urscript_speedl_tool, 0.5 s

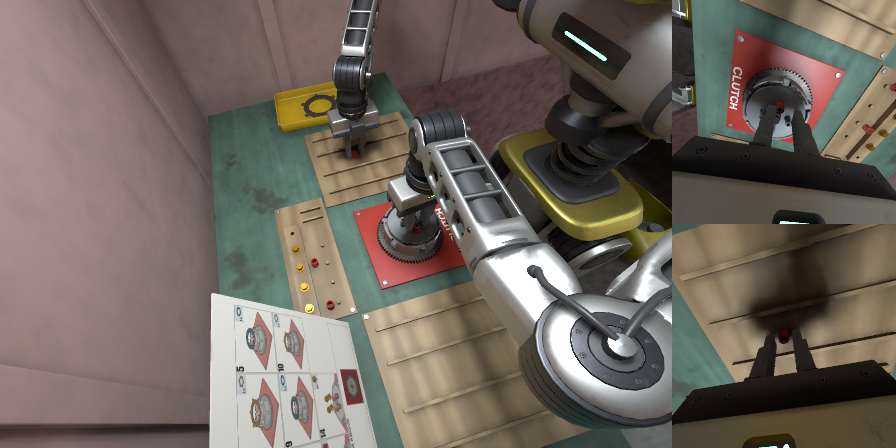R -4 572 599, 0 100 0, 96 0 26, 23. L 107 501 324, 0 100 1, -94 0 -35, 24. Base. Camera 599, -8 84 54, 100 9 0

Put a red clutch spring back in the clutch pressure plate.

speedl(in_tool([-0.002, 0.000, -0.001, 0.00, 0.00, 0.00]), a=5) # right
rq_move(238) # right
speedl(in_tool([0.015, 0.055, -0.007, -0.01, -0.01, -0.70]), a=5) # left
rq_move(200) # left
set_base([0.000, 0.000, 0.000])
